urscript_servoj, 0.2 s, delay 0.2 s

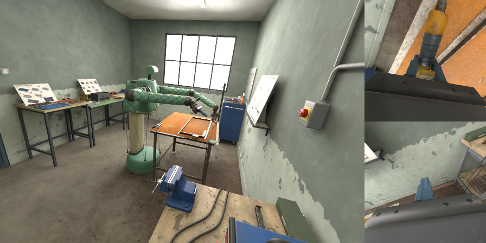R joints 111 71 -110 92 -128 38 -128, 949 -639 388, 88 -14 -45, -16 -99 -1, 0. L joints 90 32 -105 67 91 -73 -31, 992 265 76, 7 4 -100, -91 -40 -8, 31. Torso joints 657. Base. Camera 1075 -1924 736, -24 92 -32, 96 28 9
servoj([1.9415, 1.2382, -1.9254, 1.6073, -2.2399, 0.6621, -2.2279]) # right
rq_move(255) # right
servoj([1.5625, 0.5648, -1.8349, 1.1746, 1.5931, -1.2779, -0.5379]) # left
rq_move(182) # left
set_torso([0.657])
set_base([0.000, 0.000, 0.0000])

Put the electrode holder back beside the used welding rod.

servoj([1.9319, 1.2391, -1.9275, 1.6086, -2.2536, 0.6539, -2.2142]) # right
servoj([1.5196, 0.5715, -1.7920, 1.1014, 1.6228, -1.3050, -0.9153]) # left
rq_move(255) # left
set_torso([0.666])
set_base([0.000, 0.000, 0.0002])
